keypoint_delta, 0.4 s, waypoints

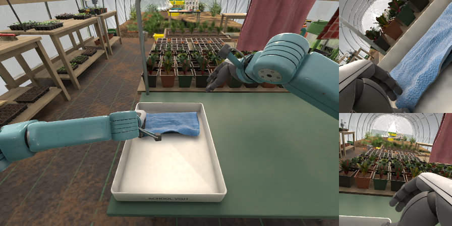R 135 235 428, -49 82 31, 37 -13 92, 32, tips 15 23 124, 21 70 126, 4 71 125. L -114 426 397, -9 98 20, 0 20 -98, 25, tips 15 -26 124, 21 -67 126, 4 -65 125. Base. Head 0 40. Camera 452, 0 64 77, 100 0 0

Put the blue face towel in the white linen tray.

R500500500t500500500i500500500m500500500 L500502500500495530500505480t502480495i499514496m500508497 B500500500
